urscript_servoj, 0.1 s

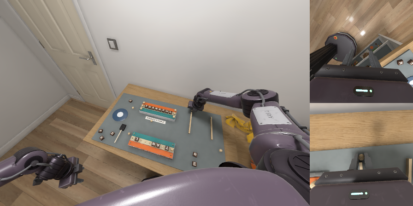R joints 67 48 -110 56 -37 -7 -46, 576 -468 837, 29 -18 -94, -52 -85 0, 18. L joints 60 82 -98 121 -59 -22 39, 293 335 910, -1 1 -100, 99 10 -1, 47. Torso joints 870. Base. Head -14 50. Camera 131 -19 1576, 62 -16 -77, -25 -97 0
servoj([1.1779, 0.8392, -1.9136, 0.9714, -0.6411, -0.1297, -0.8029]) # right
rq_move(214) # right
servoj([1.0501, 1.4263, -1.7139, 2.1031, -1.0240, -0.3854, 0.6800]) # left
rq_move(146) # left
set_torso([0.870])
set_base([0.000, 0.000, 0.0000])
set_head([-0.2505, 0.8734])

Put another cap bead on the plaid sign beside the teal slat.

servoj([1.2265, 0.9274, -1.9013, 1.1531, -0.6929, -0.2123, -0.7663]) # right
rq_move(255) # right
servoj([1.0497, 1.4279, -1.7142, 2.1046, -1.0229, -0.3861, 0.6794]) # left
set_base([0.000, 0.000, 0.0002])
